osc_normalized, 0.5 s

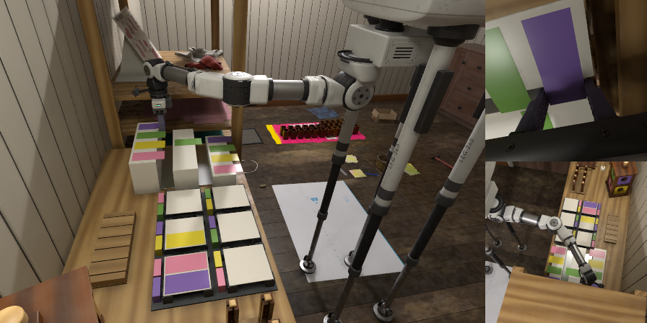R 855 -280 134, 0 0 -100, 1 -100 0, 50. Base. Camera 753 798 659, -18 -82 -55, -98 19 4

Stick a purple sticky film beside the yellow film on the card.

[-0.007, -0.001, 0.007, 0.000, 0.000, 0.000, 0.19, 0.000, 0.000, 0.000]
